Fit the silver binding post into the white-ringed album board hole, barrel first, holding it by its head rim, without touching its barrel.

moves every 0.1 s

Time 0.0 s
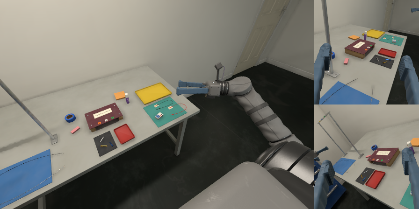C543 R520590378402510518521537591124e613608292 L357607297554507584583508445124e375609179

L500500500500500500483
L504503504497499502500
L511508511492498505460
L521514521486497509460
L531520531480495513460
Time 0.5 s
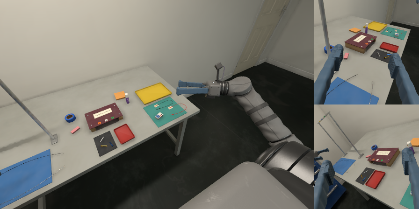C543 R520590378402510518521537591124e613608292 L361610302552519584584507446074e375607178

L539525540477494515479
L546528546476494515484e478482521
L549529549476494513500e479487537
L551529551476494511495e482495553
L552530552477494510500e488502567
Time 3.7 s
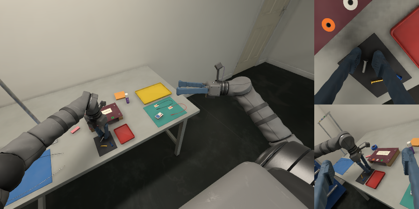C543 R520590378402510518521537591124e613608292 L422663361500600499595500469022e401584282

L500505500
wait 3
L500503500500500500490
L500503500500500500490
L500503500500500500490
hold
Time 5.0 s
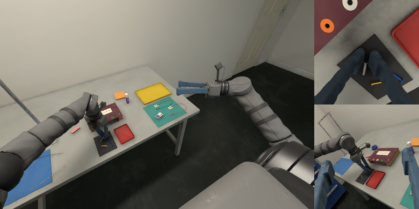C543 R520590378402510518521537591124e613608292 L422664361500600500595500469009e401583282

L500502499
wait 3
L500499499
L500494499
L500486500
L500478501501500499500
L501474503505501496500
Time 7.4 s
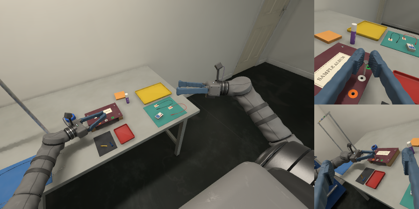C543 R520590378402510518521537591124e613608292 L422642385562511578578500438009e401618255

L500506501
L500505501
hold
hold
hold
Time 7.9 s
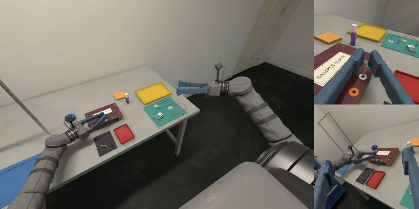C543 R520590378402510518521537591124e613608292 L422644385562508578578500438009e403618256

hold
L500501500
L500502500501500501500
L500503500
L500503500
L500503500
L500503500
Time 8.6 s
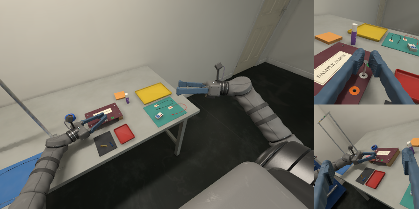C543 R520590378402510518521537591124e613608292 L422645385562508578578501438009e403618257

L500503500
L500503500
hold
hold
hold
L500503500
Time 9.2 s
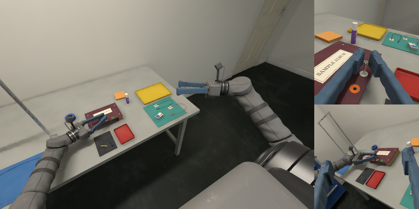C543 R520590378402510518521537591124e613608292 L422646385562508578578501438009e404618257

L500506499
L500509499
L500510500
L500509500
L500508500499500500500
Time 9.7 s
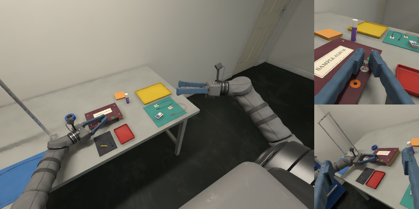C543 R520590378402510518521537591124e613608292 L422649385562508578578501438009e405617258

L500505500
hold
hold
hold
L500500500500500500512
hold
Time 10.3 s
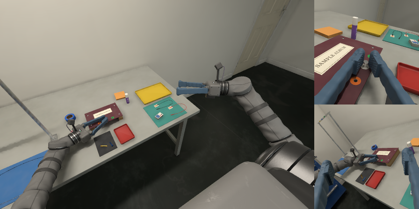C543 R520590378402510518521537591124e613608292 L422651385562509578578501438009e405617259

hold
hold
L500500500500500500504
L499495499496500503500
L498488498492500506518
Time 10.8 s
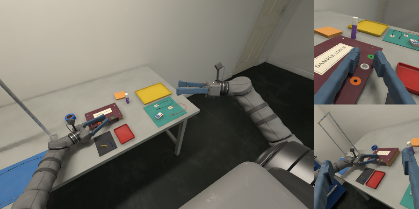C543 R520590378402510518521537591124e613608292 L422650385562510578578500438025e405617258

L495479495486500511500
L493472490482500514537
L487466483479500517500e445472481
L483463476477500518540e442460486
L479465472477500518531e447455491
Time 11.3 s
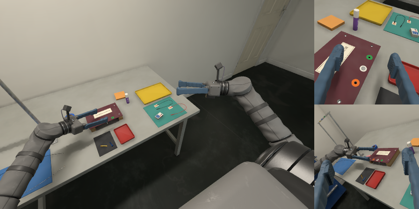C543 R520590378402510518520537591124e613608292 L418639380557540572578501437094e387610250

L477470471479500516531e455455494
L479477475484499512500e467462496
L483484481488500508500
L490490488
hold
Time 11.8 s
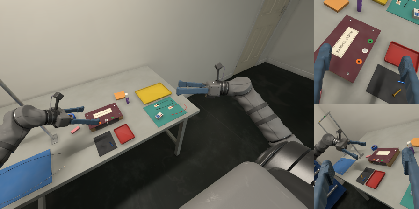C543 R520590378402510518520537591124e613608292 L411630371548563561578501438124e373596248

hold
hold
hold
hold
hold
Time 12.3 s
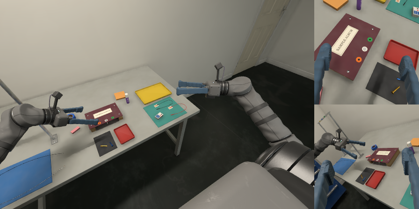C543 R520590378402510518521537591124e613608292 L410629370548564560578500438124e373596248

hold
hold
hold
hold
hold
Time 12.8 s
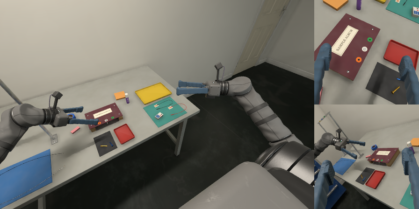C543 R520590378402510518521537591124e613608292 L410629370548564560578500437124e373596248

done
